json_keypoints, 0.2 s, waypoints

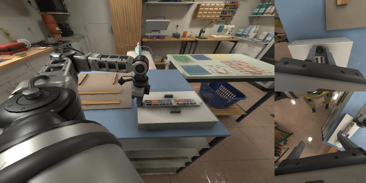R 279 -42 443, 0 0 -100, 0 100 0, 110. L 334 307 77, 0 0 -100, 84 54 0, 28. Base. Head 48 39. Camera 97 64 428, 52 58 -63, 74 -67 0
{"right": {"points": [279.2, -41.9, 562.7, 279.2, -106.8, 442.7, 279.1, 23.2, 442.8]}, "left": {"points": [333.8, 307.1, 196.7, 354.2, 320.3, 76.8, 313.8, 294.1, 76.7]}, "base": [0.0, 0.0, 0.000], "head": [0.839, 0.681]}

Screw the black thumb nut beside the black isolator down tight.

{"right": {"points": [278.9, -41.9, 562.9, 278.9, -106.8, 442.8, 278.8, 23.2, 443.0]}, "left": {"points": [332.9, 305.0, 196.7, 346.8, 331.2, 76.8, 319.4, 279.2, 76.7]}, "base": [-0.1, 0.1, 0.000], "head": [0.839, 0.680]}
